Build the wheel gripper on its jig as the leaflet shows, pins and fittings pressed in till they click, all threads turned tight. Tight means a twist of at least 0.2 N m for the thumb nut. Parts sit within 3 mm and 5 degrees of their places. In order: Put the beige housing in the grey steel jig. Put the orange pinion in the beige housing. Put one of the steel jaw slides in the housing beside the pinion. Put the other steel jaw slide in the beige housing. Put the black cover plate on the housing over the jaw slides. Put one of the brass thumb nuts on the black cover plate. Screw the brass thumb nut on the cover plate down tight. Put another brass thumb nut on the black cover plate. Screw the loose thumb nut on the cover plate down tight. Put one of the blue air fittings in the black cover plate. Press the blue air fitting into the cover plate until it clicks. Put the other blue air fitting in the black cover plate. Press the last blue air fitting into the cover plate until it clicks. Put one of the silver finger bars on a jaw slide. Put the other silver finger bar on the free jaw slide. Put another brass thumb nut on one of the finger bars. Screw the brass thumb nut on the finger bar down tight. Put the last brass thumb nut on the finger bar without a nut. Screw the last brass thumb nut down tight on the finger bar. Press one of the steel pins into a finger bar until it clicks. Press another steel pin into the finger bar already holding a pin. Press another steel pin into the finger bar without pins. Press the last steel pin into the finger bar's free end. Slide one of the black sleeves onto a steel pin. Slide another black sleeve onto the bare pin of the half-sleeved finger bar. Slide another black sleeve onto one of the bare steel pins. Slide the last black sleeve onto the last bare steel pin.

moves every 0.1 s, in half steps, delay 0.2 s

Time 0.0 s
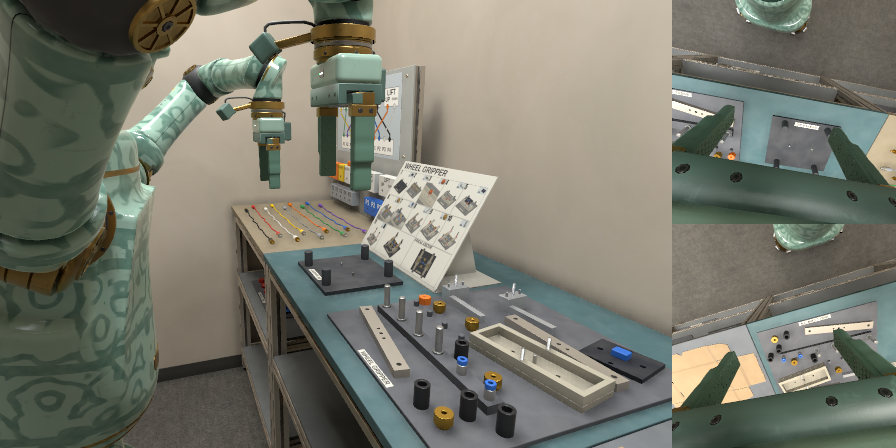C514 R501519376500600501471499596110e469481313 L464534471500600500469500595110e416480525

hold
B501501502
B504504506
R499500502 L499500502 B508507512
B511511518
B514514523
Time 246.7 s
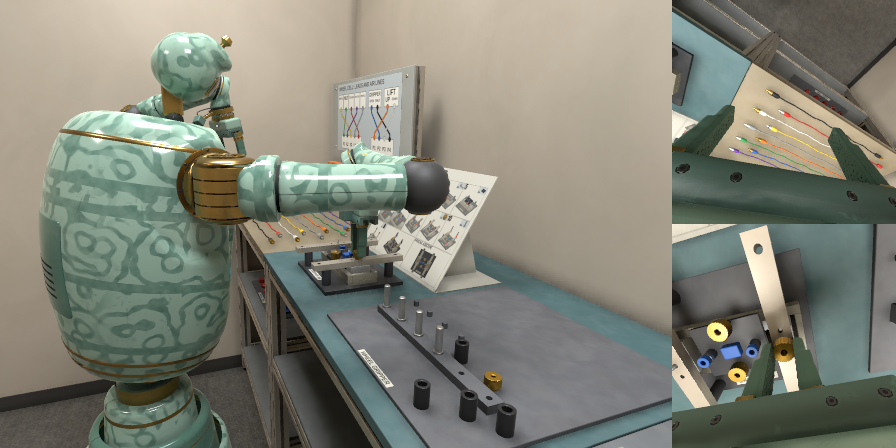C514 R512580495500600499533499406022e533527427 L421534572515598513434500575110e347502581

R500500500500554500500
R500500500500542500500
R500500500500520500500
hold
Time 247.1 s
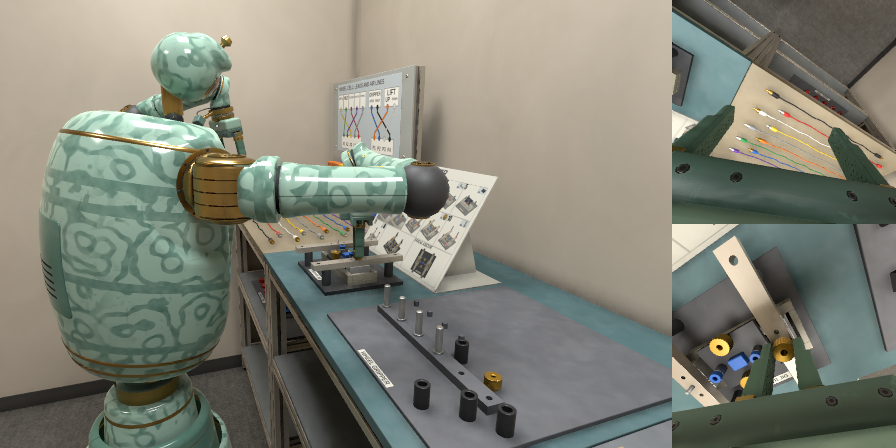C514 R512580495500600499500499400022e533530427 L421534572515598513434500575110e347502581

hold
R500500500500504500510
hold
hold
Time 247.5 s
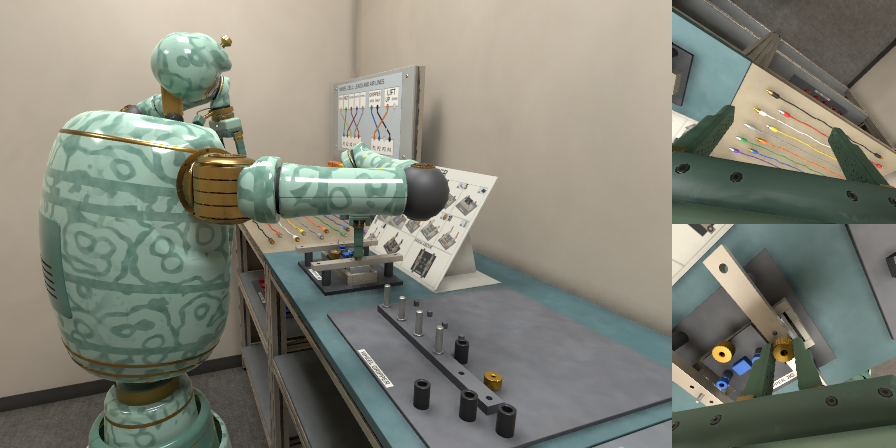C514 R512580495499600499496499400025e533530427 L421534572515598513434500575110e347502581

hold
R499494497
R499476496
R504458489
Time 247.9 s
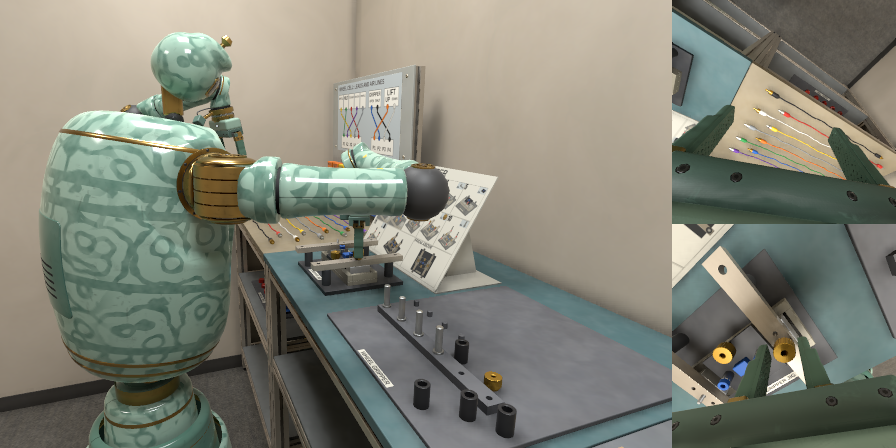C514 R512580495499600499494499400032e533530427 L421534572515598513434500575110e347502581

R515460461500496500500
R528474431500492500500
R537492409500490500500
R540504401500488500500
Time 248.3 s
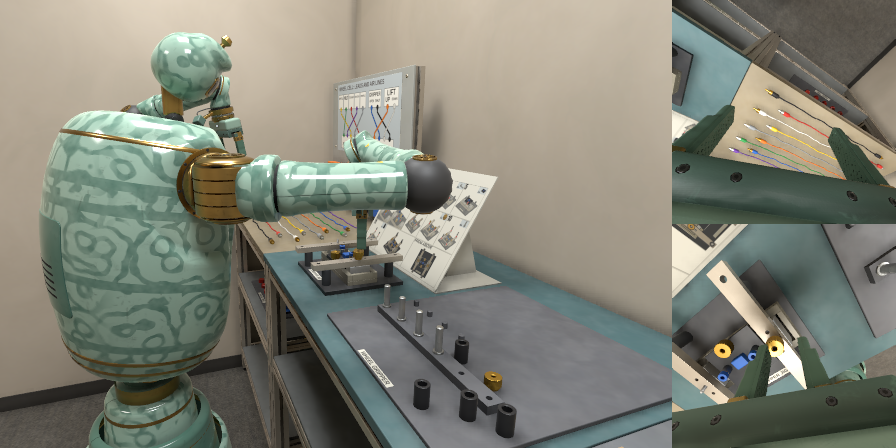C514 R515573487500600500497500400032e533525418 L421534572515598513434500575110e347502581

R540508400500488500500
R540510400498488499500
R541510400498490499500
R541510400498490499500
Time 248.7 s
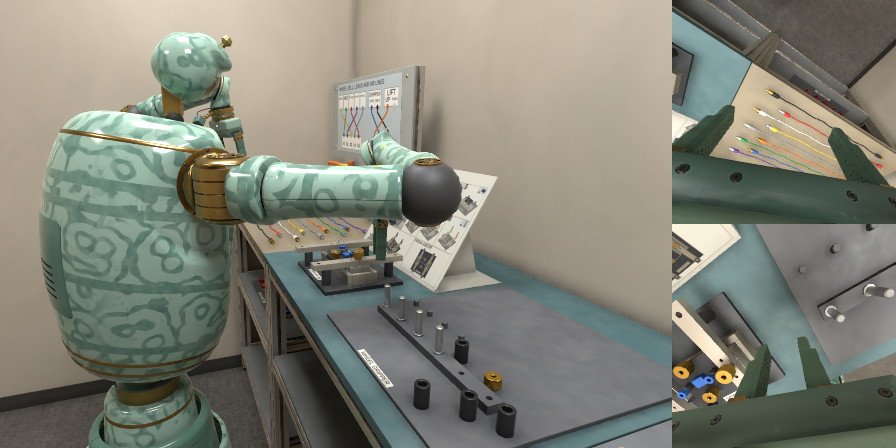C514 R524574466500600500506500400032e528526394 L421534572515598513434500575110e347502581

R541510400500488500500
R540510401500488500503
R540510401498490499500
R542510400498490499500
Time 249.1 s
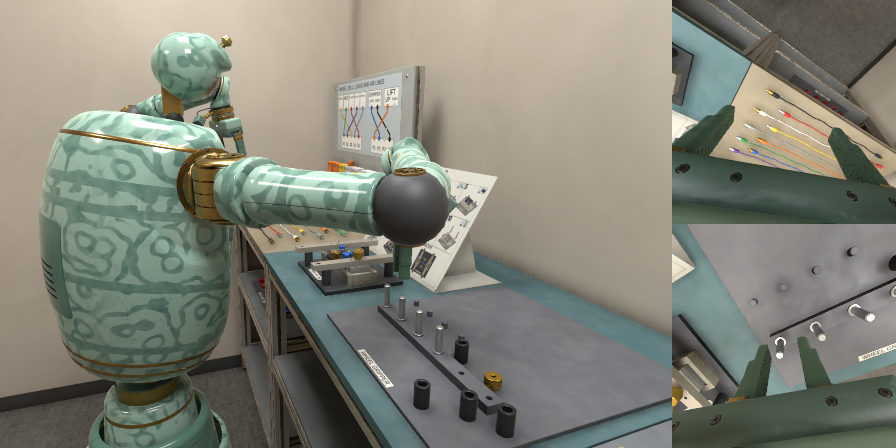C514 R534577442500600500515500401035e517527374 L421534572515598513434500575110e347502581

R542510400498490499500
R541510400498488499500
R541510400498488499500
R542510400500490500500e455508465
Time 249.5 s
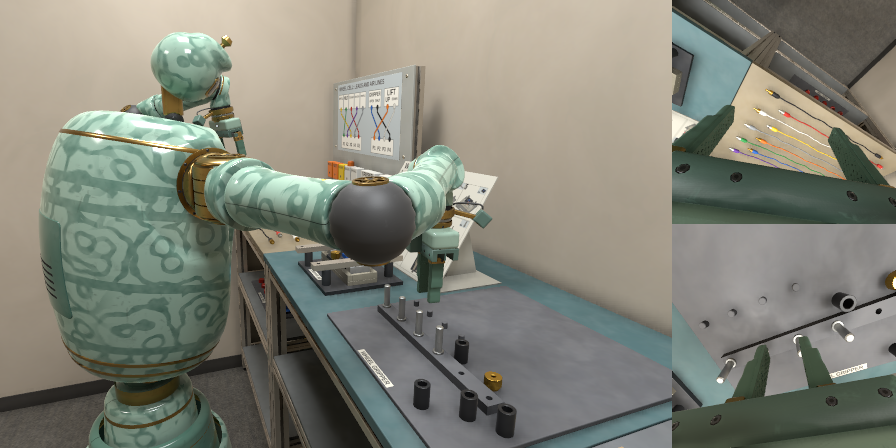C514 R542578423500600500522500402035e505527361 L421534572515598513434500575110e347502581

R542508400500490500500
R542510402498490499500
R539514405498490499500
R535520417499490497500
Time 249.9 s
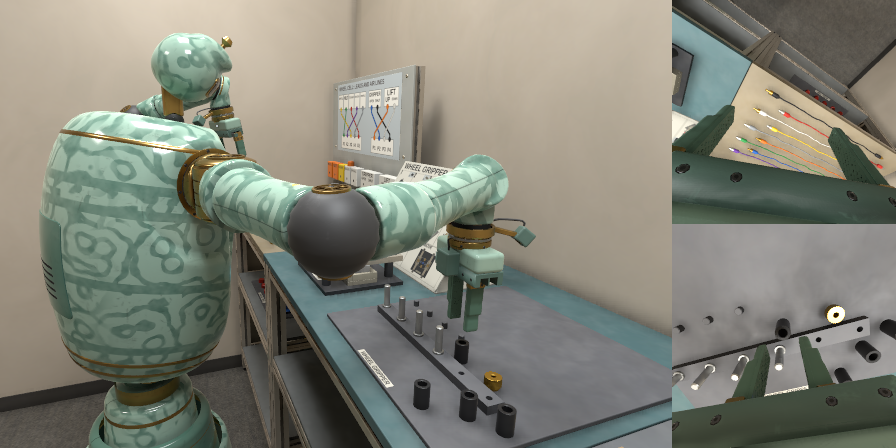C514 R550581401499600500530500404035e496528355 L421534572515598513434500575110e347502581

R521530446
R509534478
R502522494
R500508500500500500500
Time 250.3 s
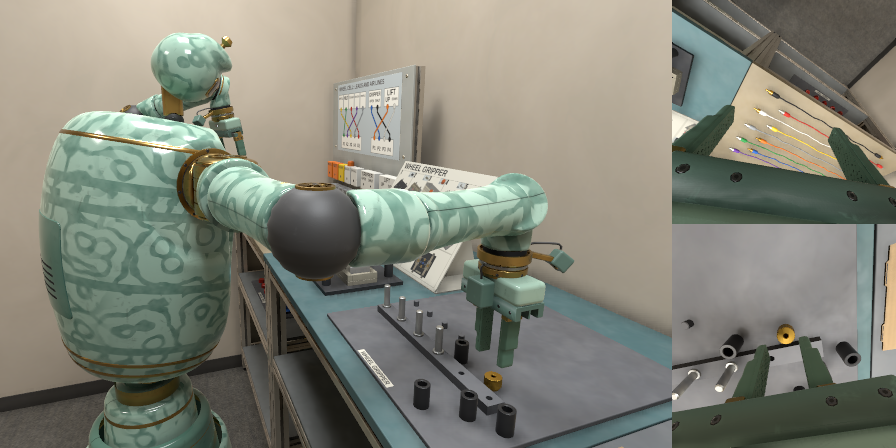C514 R555587389500600499534499406035e493527353 L421534572515598513434500575110e347502581

R500500500
hold
R500502500
R500512500
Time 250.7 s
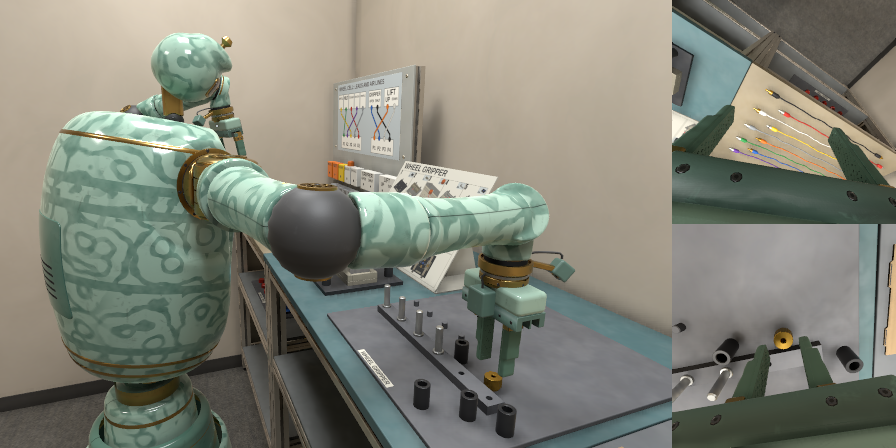C514 R555588389500600499534499406035e493527353 L421534572515598513434500575110e347502581

R500522500
R502526501
R500524500
R500514500
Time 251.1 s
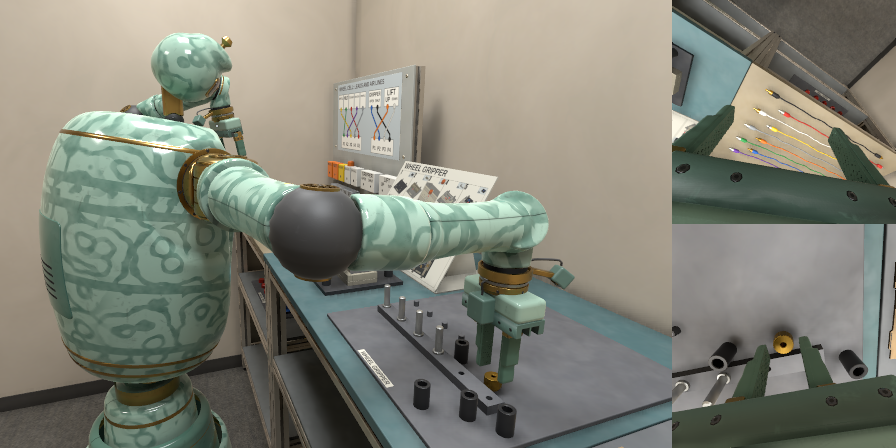C514 R556592389500600499534499406035e494528354 L421534572515598513434500575110e347502581

hold
hold
R497498501500500500465
hold
hold
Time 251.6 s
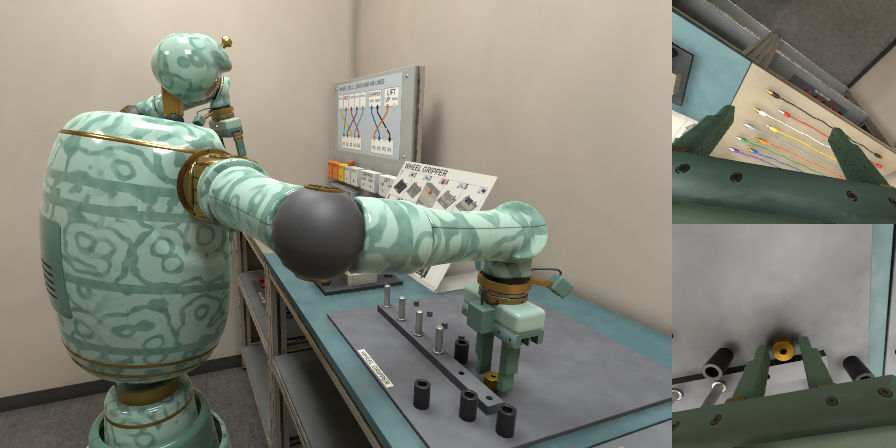C514 R555594389500600499534499406024e494528354 L421534572515598513434500575110e347502581

hold
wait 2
R500476500e500504500
R499454502500498500500e498500499
R493442517500494500500e500496500
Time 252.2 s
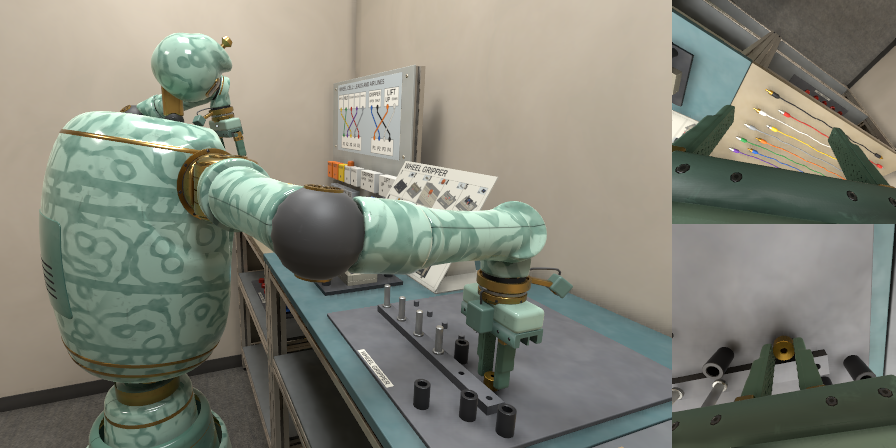C514 R555592389500600499534499406023e494528354 L421534572515598513434500575110e347502581

R485442535500488500500e507494504
R474456561500478500500e516498509
R465476583500468500500
R461484595500462500500
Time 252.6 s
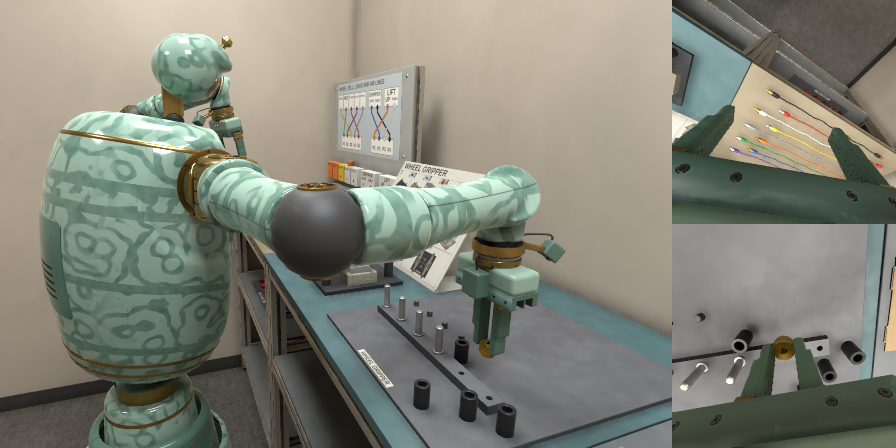C514 R552581396500600499543499410023e494527354 L421534572515598513434500575110e347502581

R460488599499462502500
R459488600499462502500
R458488600502462501500
R458488600502462501500
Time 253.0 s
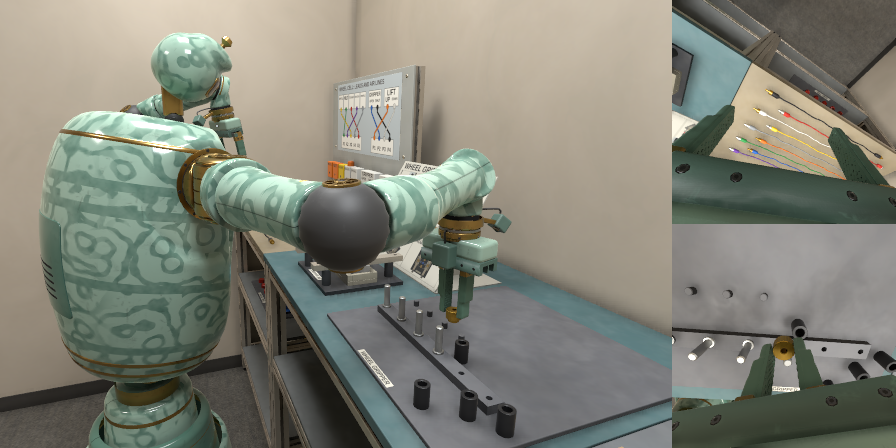C514 R545578418500600498566499425023e503527360 L421534572515598513434500575110e347502581

R459488600502462501500
R459490600501462503500
R460488599500462500500
R458488598500462500500e557494579
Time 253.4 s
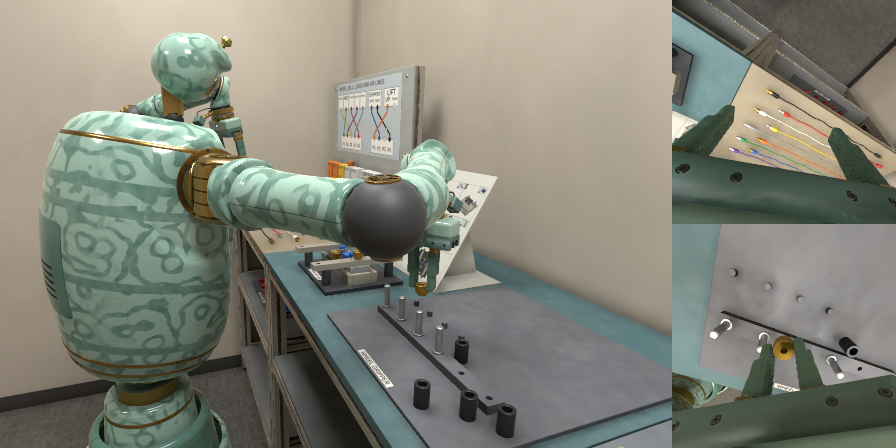C514 R536576439500600499584500447023e515528371 L421534572515598513434500575110e347502581

R460488599502464501500
R459488600502464501500
R459488600502462501500
R460486599502462501500
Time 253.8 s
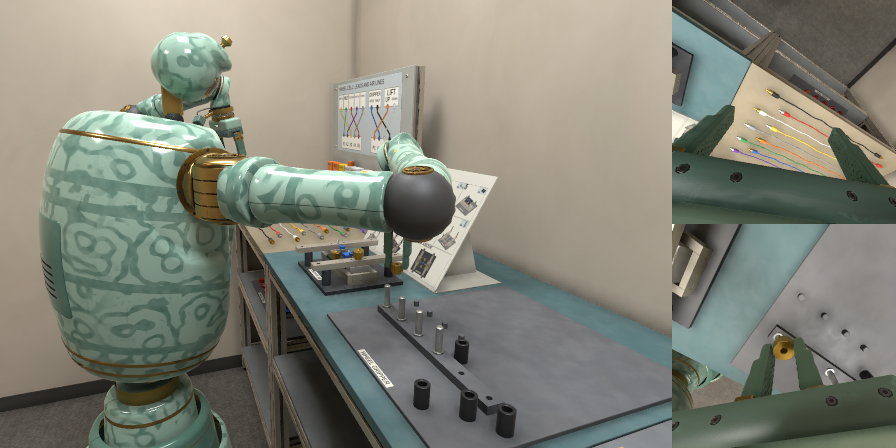C514 R527573461500600499596500472023e526526390 L421534572515598513434500575110e347502581

R460488599502462501500
R459488600500462500500
R459488600500462500500
R459488600502462501500
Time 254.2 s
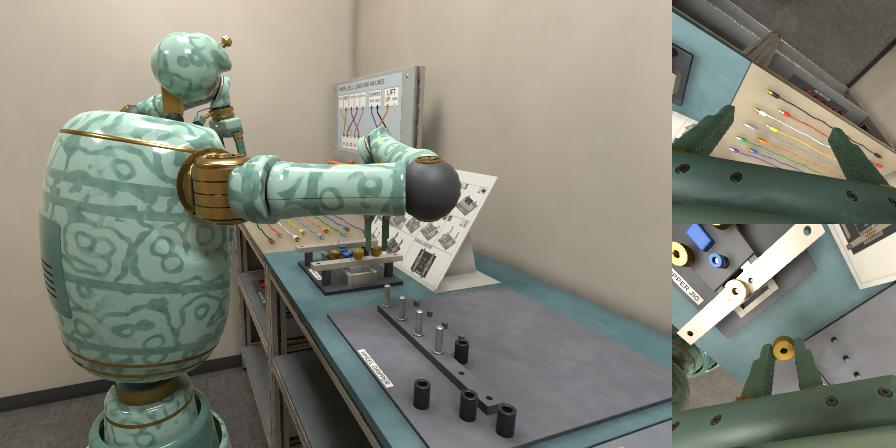C514 R518571485500600499600500504023e533525413 L421534572515598513434500575110e347502581

R460488599502464501500
R460488599502464501500
R459488600502462501500
R459488600502462501500
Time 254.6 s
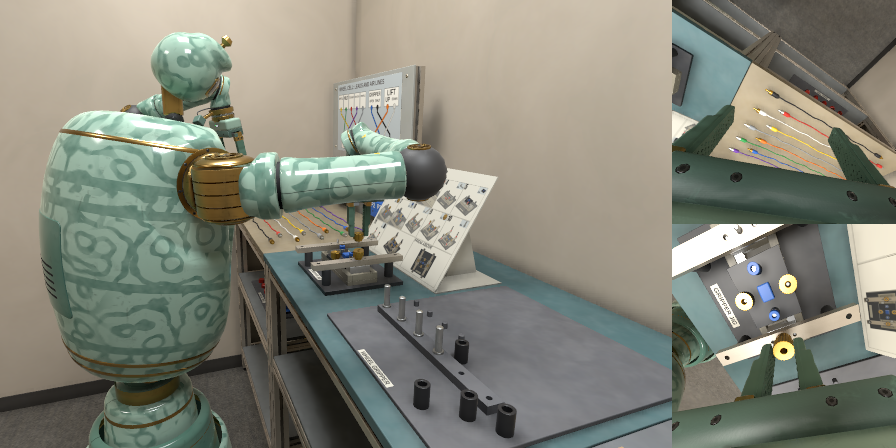C514 R510569504499600499596501528023e531521436 L421534572515598513434500575110e347502581

R463490597503464499500
R469502583503468499500
R475520564502474501500
R487534536502486501500
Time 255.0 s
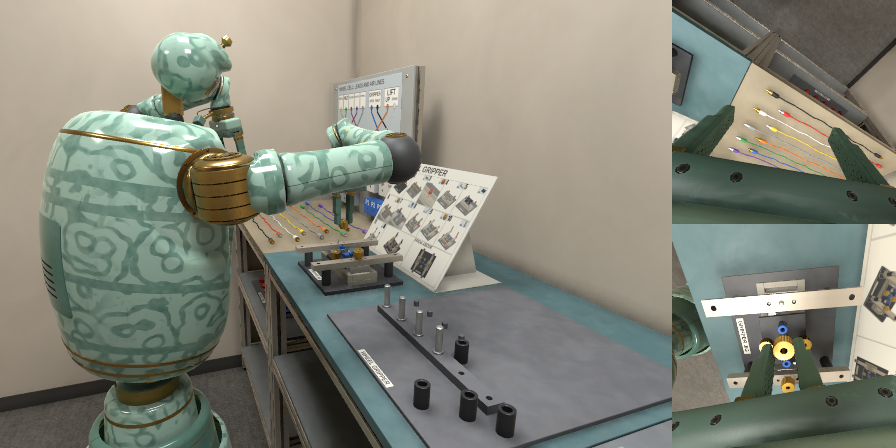C514 R501568526500600499584501554023e524518457 L421534572515598513434500575110e347502581

R498540514
R501528503
hold
hold
